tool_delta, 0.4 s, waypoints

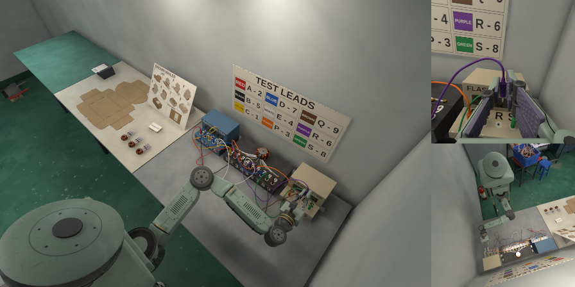R 350 938 478, 67 6 74, 74 -12 -66, 10. Base. Camera 1122, -3 77 64, 100 4 0

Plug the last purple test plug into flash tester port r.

R424494514497505513490
